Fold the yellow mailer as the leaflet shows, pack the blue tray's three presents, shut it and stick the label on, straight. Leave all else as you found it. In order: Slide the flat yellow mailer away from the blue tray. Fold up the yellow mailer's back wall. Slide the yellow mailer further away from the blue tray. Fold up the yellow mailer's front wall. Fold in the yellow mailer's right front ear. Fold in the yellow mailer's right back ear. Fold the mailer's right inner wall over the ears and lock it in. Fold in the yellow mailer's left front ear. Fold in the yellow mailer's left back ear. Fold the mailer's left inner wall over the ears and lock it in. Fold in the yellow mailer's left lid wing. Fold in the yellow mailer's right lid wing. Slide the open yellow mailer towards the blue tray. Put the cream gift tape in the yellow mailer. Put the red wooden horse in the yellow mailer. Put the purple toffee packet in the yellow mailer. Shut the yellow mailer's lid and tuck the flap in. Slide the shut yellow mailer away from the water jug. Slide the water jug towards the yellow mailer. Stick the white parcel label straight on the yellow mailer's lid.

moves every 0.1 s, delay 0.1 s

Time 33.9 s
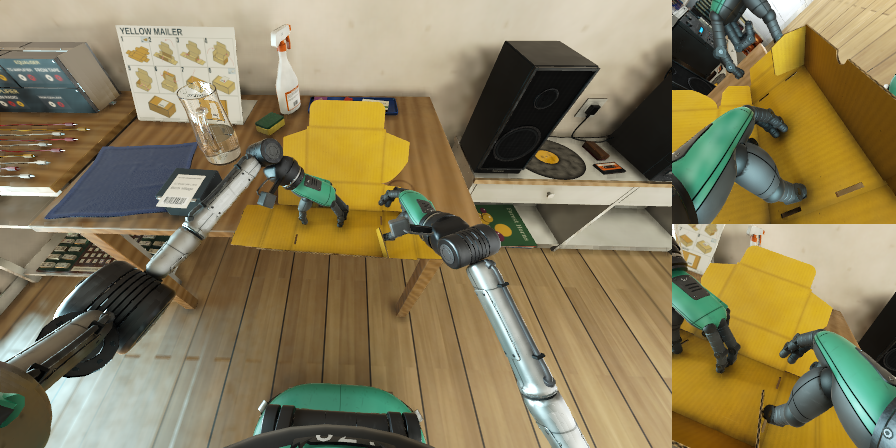C552 R528609338461587530507470595067t515506624i524589625m506588625r490540566l479539559e574602226 L489622349502600502400502503075t515498625i524408625m506407626r490460566l479461559e426582280 E503543

R537508511492493514500t500499500
R528506511491492513500 Lt498498500
R524506510490492512500 Lt498498500m499490501
R522506510490492512500
R522506511490491513500 Lm500490500
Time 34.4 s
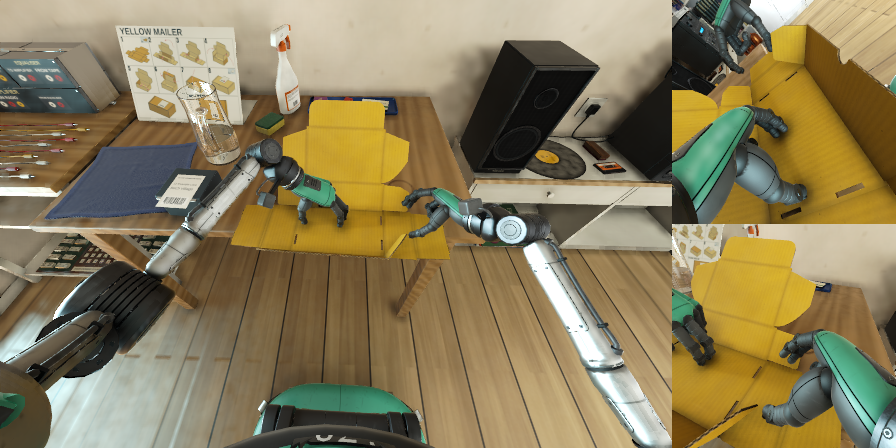C552 R543613341440579511500486599068t515506624i524589625m506588625r490540566l479539559e590594230 L489622349502600502400502503075t515498624i524408625m506408626r490460566l479461559e426582280 E503543

R522506511490491513500
R523506513491492512500
R524504522493494509500
R523503534495496506500 Lm499489501
R508503541497498503500
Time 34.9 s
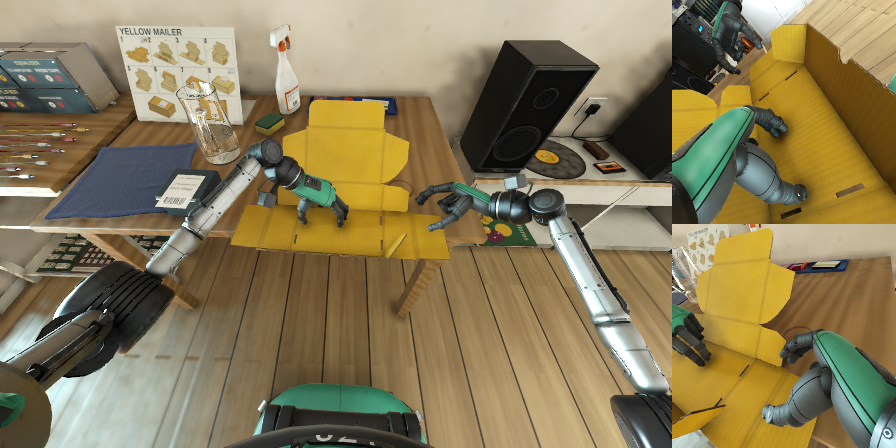C552 R554614348425566492488498599068t515506624i524589625m506588625r490540566l479539559e593590243 L488622349501600502400501503076t515499624i524408625m506408625r490460566l479461559e426582280 E503543

R489505539
R473514520
R467522500
R477519493 L499515499
R491509497
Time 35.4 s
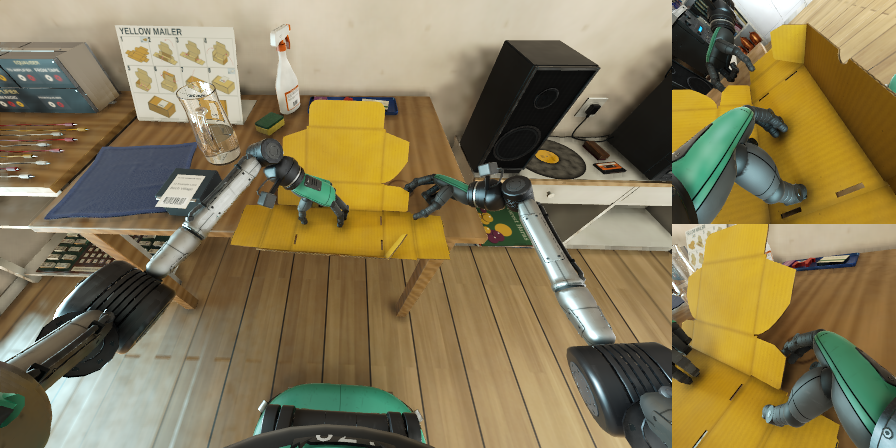C552 R546620358424564489486500599068t515506624i524589625m506588625r490540566l479539559e586588256 L489622349501600501400501503076t515498624i524408625m506408625r490460566l479461559e426582280 E503543

hold
hold
R500493487500501500500
R498485473500502500500 Lt498499501
R489481469499504499500
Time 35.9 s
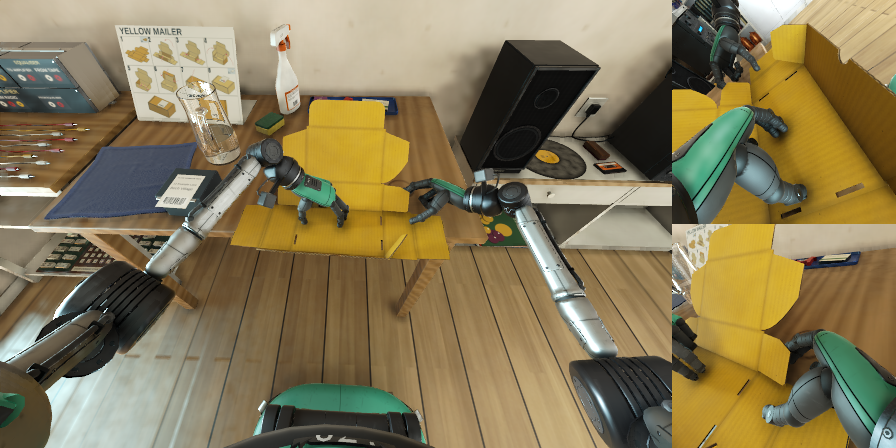C552 R545618353424565491488500599068t515506624i524589625m506588625r490540566l479539559e586590252 L489622349501600501400501503076t515499624i524408625m506408625r490460566l479461559e426582280 E503543

R479482475498506499500
R473485486495507495500
R473489496492506490500 Lm500490502
R475492503490505487500i501498500 Lt499498500i500502501m500499501
R478495506490505487500 Lt500494500i500504500m500504500r500500498l500500498
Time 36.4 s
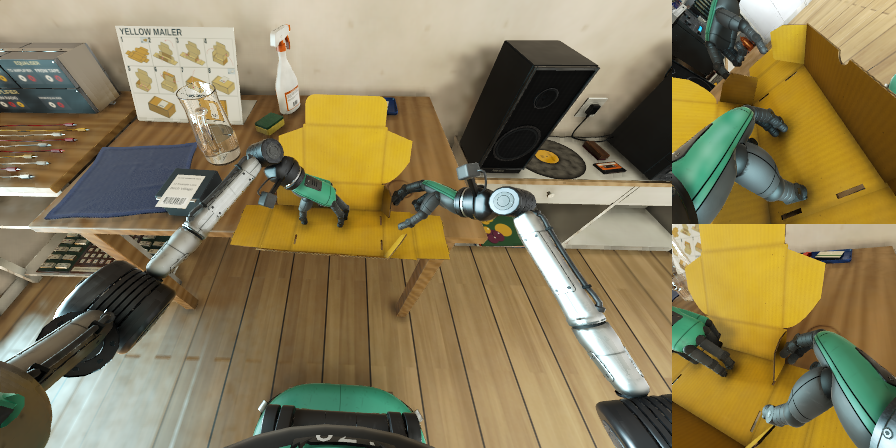C552 R534610345431572494499508600068t515506624i523589625m506588625r490540566l479539559e591591243 L489622349501600502400501503077t515499625i524408625m506406625r490460566l479461559e426582280 E503543

R479497508490505486500 Lt500488501i500506501m500508500r500500497
R484496507490504487500 Lt500486501i499506501m500508500l501500497
R507490496488500494500 Lt500488501i499504501m500506501r500500497
R531484483487496502500 Lt500490500i500503500m500504500r500500497l501499497
R546486476495498507500i500501500 Lt500491500m500501500
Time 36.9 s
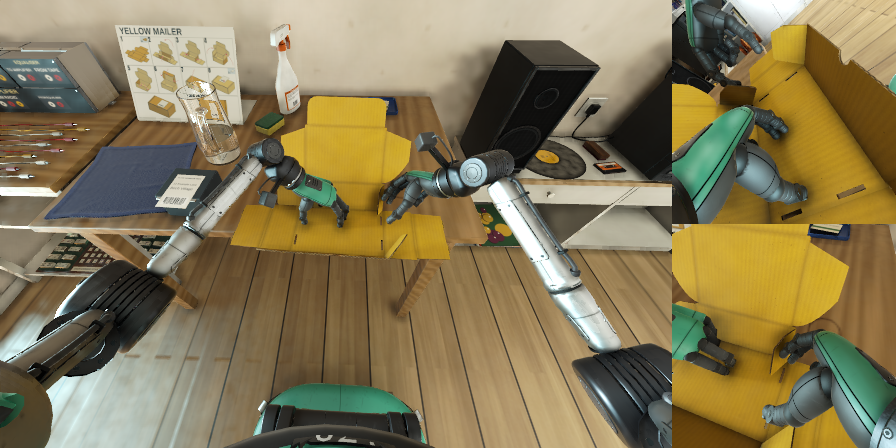C552 R531607344444581482507526596067t515505624i524588625m506588625r490540566l479539559e588588254 L489622349501600501400501503074t515499625i524409626m506411625r491460562l479461556e426582280 E503543

R546493475505502508500 Lt500493500i500503500r499500497l500500498
R543499475512505508500 Li500502501m500500501l500500498
R540503476515505507500 Lt500494501i500501501m500499501r500499499l500499499
R538513475517506505500 Lt500495501l500499500
R536522473518506503500 Lt500496501i499500500m500498501r500499502l500500502
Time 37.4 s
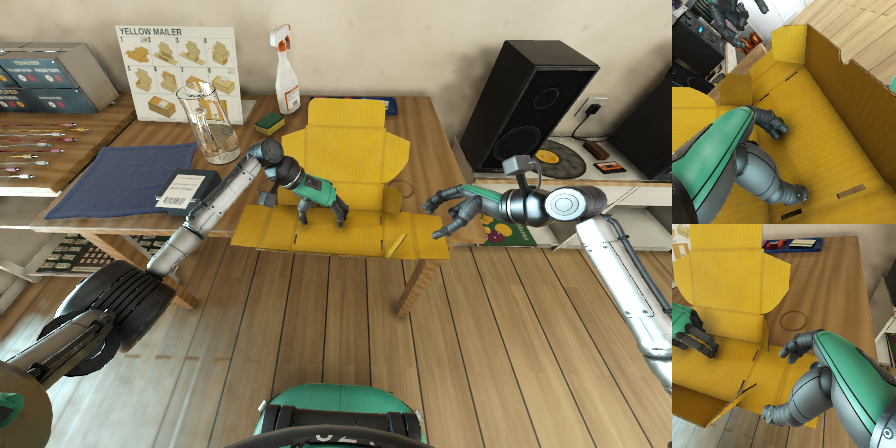C552 R552604331433574496509513599068t515505624i524588625m506588625r490540566l479539559e600587232 L489622349501600501400501503075t515500624i524409626m506411625r490459559l479460553e426582280 E503543

R535527471518506502500 Lt500497500r500500503
R535529472518506501500 Ll500501503
R534532473517506500500e473503448 Lt500498500r500500502
R532537476515506500500e468506461 Li500499500r500500502
R521547485510504500500 Ll501500501
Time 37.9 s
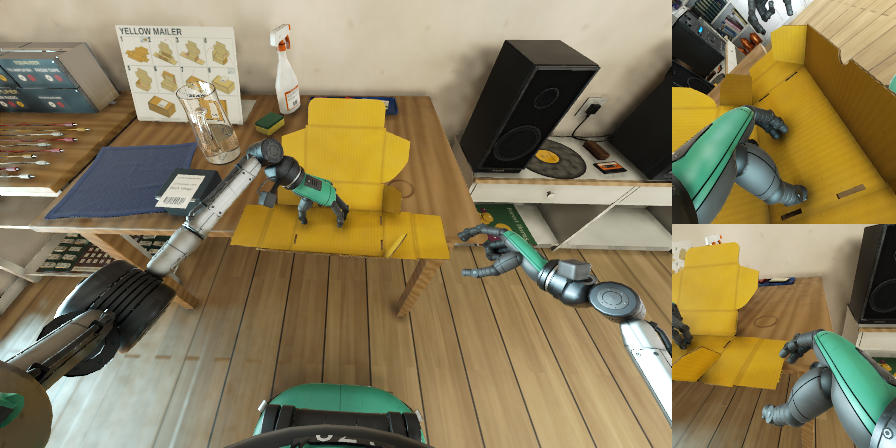C552 R570617317433569527520482596068t515505624i524588625m506588625r490541566l479539559e593587200 L489622349501600501400501503075t515500624i524409626m506411625r490459562l478460556e426581280 E503543

R505552495 Lr500500502l501500501
R478537503
R460516506 Ll500500501
R468502505
R487500502
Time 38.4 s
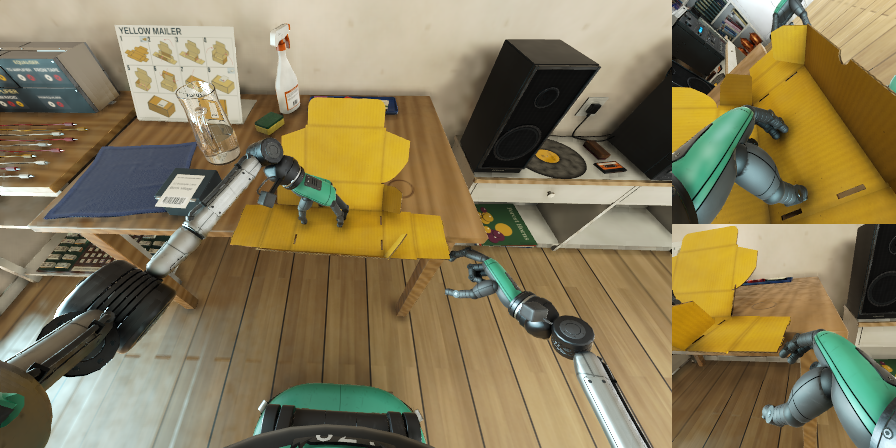C552 R563634315434567533522476594068t515505624i524588625m506588625r490541566l479539559e581593196 L489622349501600501400501503075t515500624i524409626m506411625r490459564l479461558e426582280 E503543

hold
hold
hold
Re514493500
Re527486501
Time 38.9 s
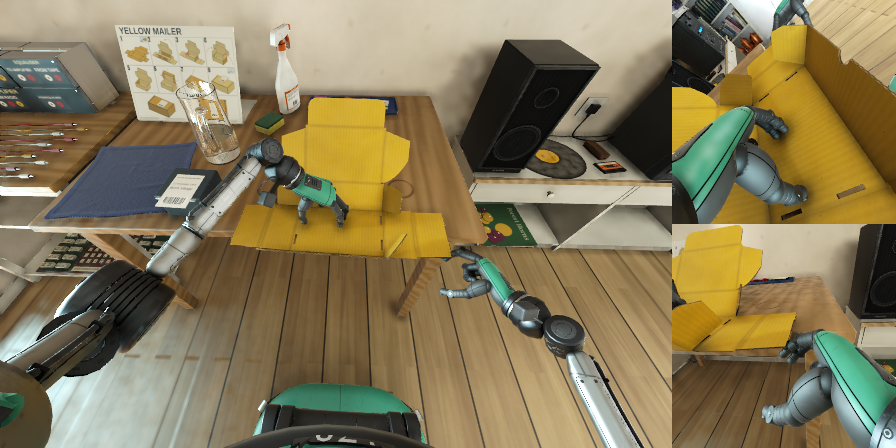C552 R562634315434567533522476594068t515505624i524588625m506588625r490541566l479539559e580593195 L489622349501600501400501503075t515500624i524409626m506411625r490459564l479461558e426582280 E503543

R500501502e533483503
Re532482505
Re530482506
R500499502e528482507
R499493501498498500500e528480509
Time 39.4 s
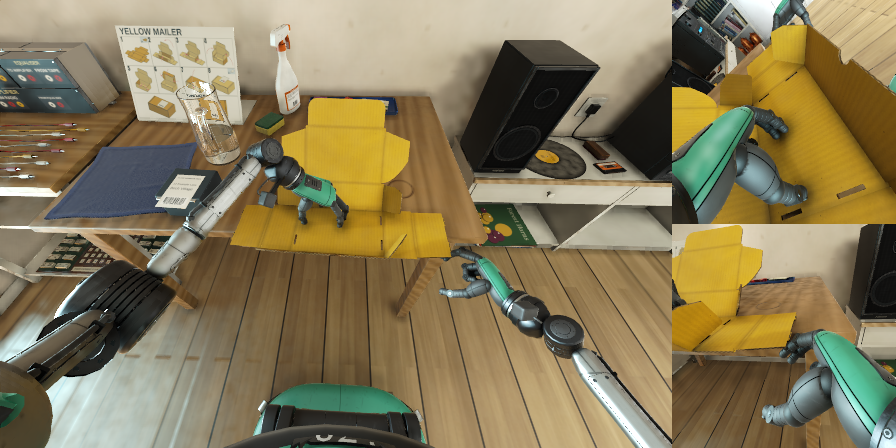C552 R562634315434567533522476594068t515505624i524588625m506588625r490541566l479539559e595585197 L489622349501600501400501503075t515500624i524409626m506411625r490459564l479461558e426582280 E503543

R497483501496496501500e530476510
R497473503495494499500
R496468504494494497500
R489463504495494494500e525470514
R479462502496496493500
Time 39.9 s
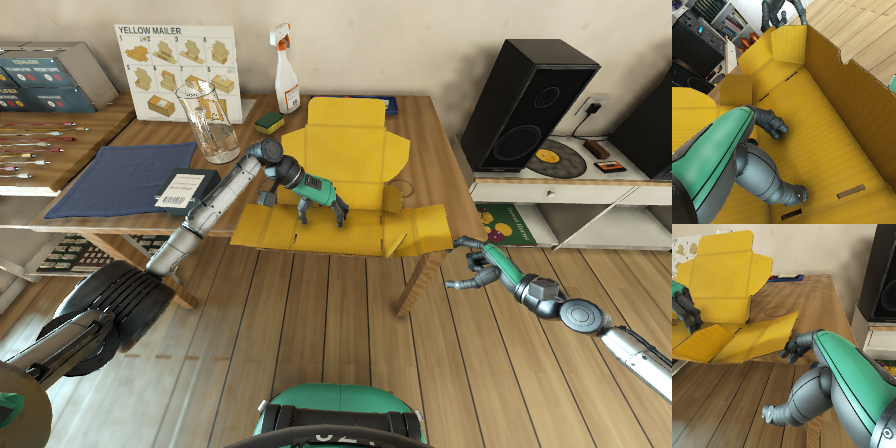C552 R561622315434571523514482597068t515505624i524588625m506588625r490541566l479539559e612570203 L489622349501600501400501503075t515500624i524409626m506411625r490459564l479461558e426582280 E503543

R471466502498499491500
R467473503499503488500
R466482502501507487500
R466490499503511487500
R470497498505513488500
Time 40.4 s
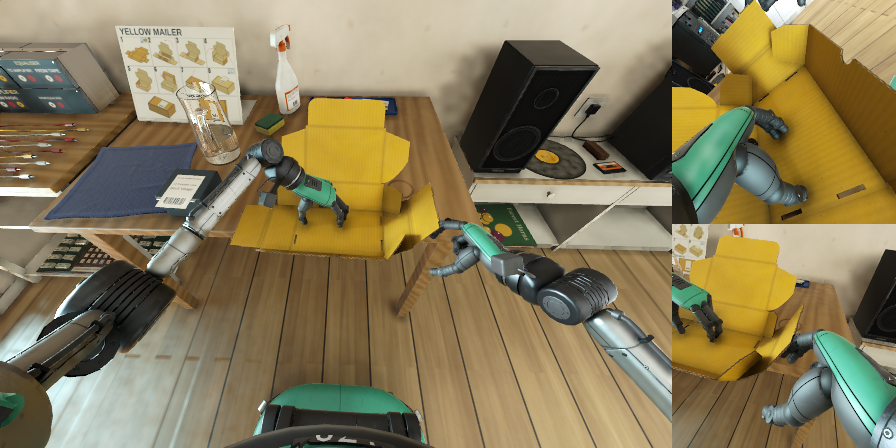C552 R546608315449583524515481597068t515505624i523589625m506588625r490541566l479539559e604580204 L489622349501600501400501503075t515500624i524409626m506411625r490459564l479461558e426582280 E503543

R475500499506513489500
R479504501507513490500
R482506502507513490500i501499501e447519486
R483507502507514491500e447513487
R484507502506515492500e452509490
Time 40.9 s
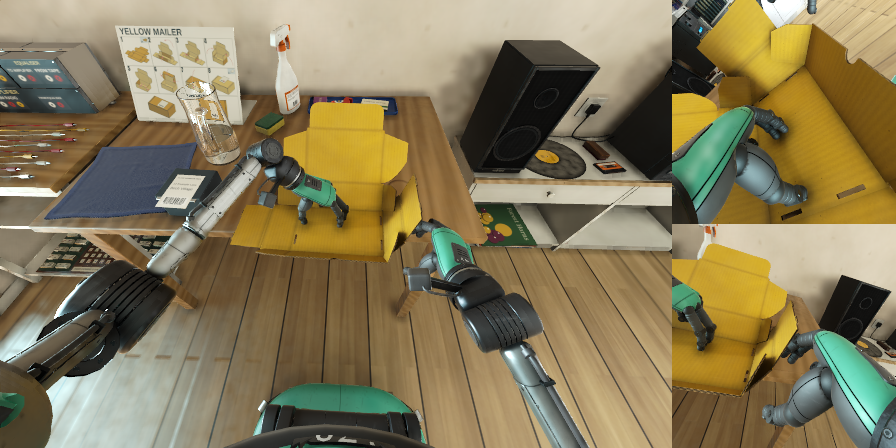C552 R536608316473586544533466588068t515505624i524589626m506588625r490541566l479539559e577595198 L489622349501600501400501503075t515500624i524409626m506411625r490459564l479461558e426582280 E503543

R484505501504515493500e459506496
R485504500502516494500e467505502
R485502502500516494500e472506511
R485501507499515495500i500498499e478509521
R489495523498506495500e498513542
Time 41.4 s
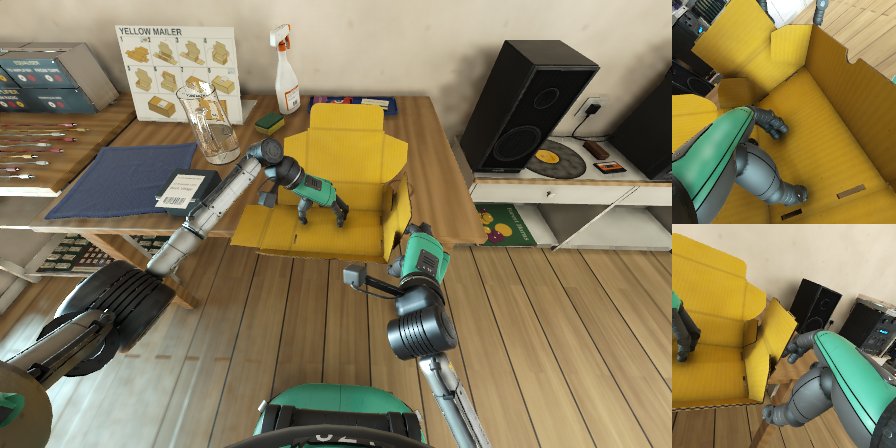C552 R530608316497585553553457573068t515505624i524589626m506588625r490541566l479539559e557599197 L489622349501600501400501503075t515500624i524409626m506411625r490459564l479461558e426582280 E503543

R494490538496495496500e519514559
R499491533496492497500i501500500e521508548
R500498516
R499501504
Ri501501500
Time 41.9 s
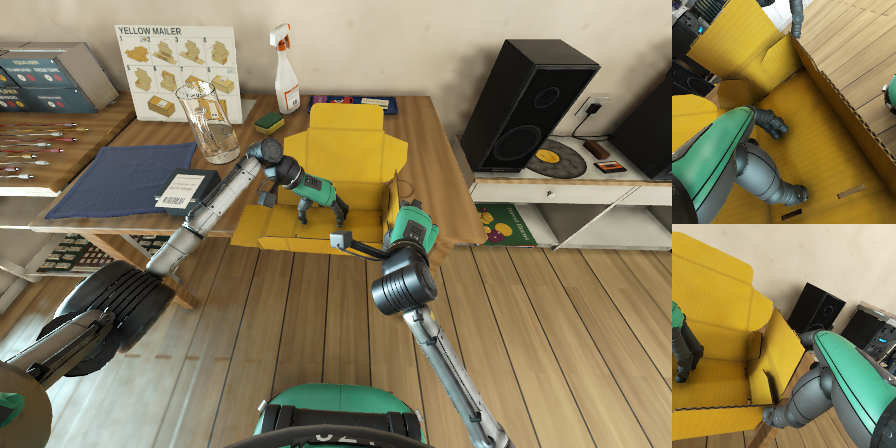C552 R528604327499587550549457576070t514503624i524588625m506588625r490541566l479539559e560604216 L489622349501600501400501503075t515500624i524409626m506411625r490459564l479461558e426582280 E503543

R499502502500499500500t502503501
R495501502502491498500e522497502
R490499502504480496500e540494502
R489499503506470494500e555487502
R489499503507465494500t502502500e564480505
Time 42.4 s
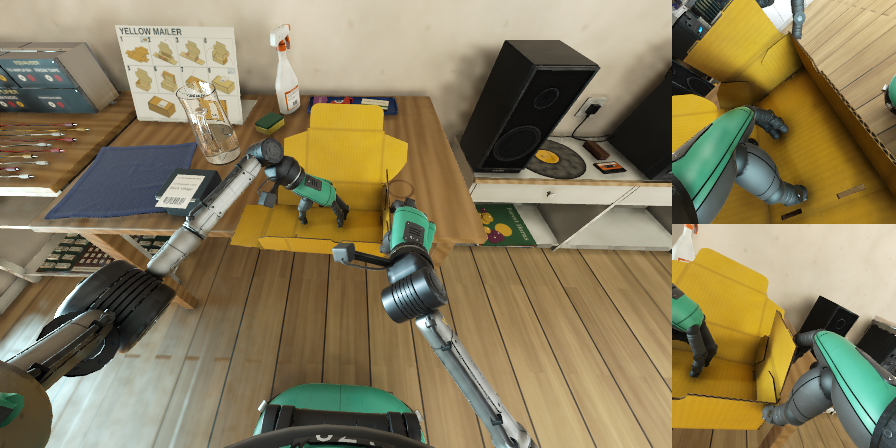C552 R526604327493585553533452581068t515505625i524589625m506588625r490541566l479539559e568602217 L489622349501600501400501503075t515500624i524409626m506411625r490459564l479461558e426582280 E503543

R489498503506463494500e569471515
R488500503502464495500t501500500i501498501e566465526
R491501503497472496500t500504500i500496501m500497500l500500499
R495503504494482496500t500506500i500494500m500496499r500500497l500500497
R497503504495490497500m500497500
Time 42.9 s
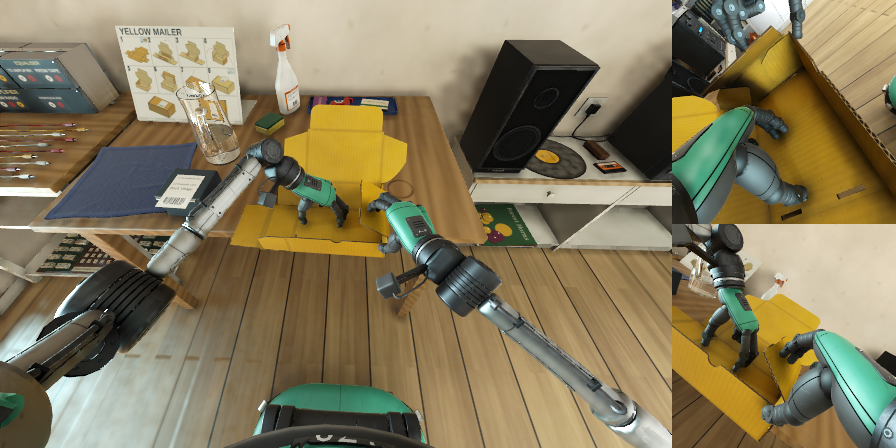C552 R520603327472584546481448583068t516505625i523589626m506587625r490541566l479539559e598589226 L489622349501600501400501503075t515500624i524409626m506411625r490459564l479461558e426582280 E503543

R499502503497496499500t499506500i501495500m500497500r500500497l500500497
Rt499506500i501495500r500500497l500500498
Rt499505500i501496500l500501498
R499502502t499502500i500497500r500501498 L497513499r500501501
Ri500498500m500501500r500501500 L491494499497495500500t500499501m500497501l500500501
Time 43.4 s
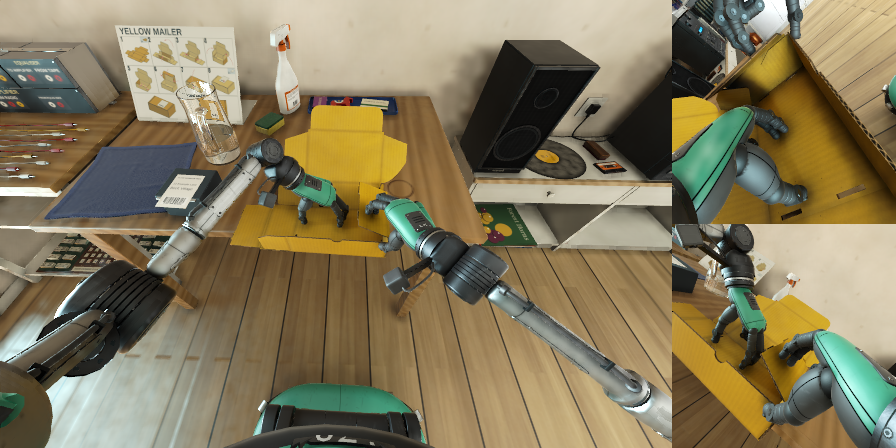C552 R520604327471586542475451583062t516507625i524586625m506583625r490540561l478540555e603585231 L489622349501600501400501503075t515500624i524409626m506411625r490459564l479461558e426582280 E503543

Rt500501500l500500501 L484471498495489498500t500500501i500498500m500496501
Rr500500502l500499502 L474457498493482496500t500502500i500497500m500497500r500500501
L465460495490477495500
R500500500t499500500i500499500r500500502l501500502 L460466494488474495500
R500501502 L461468497487473495500
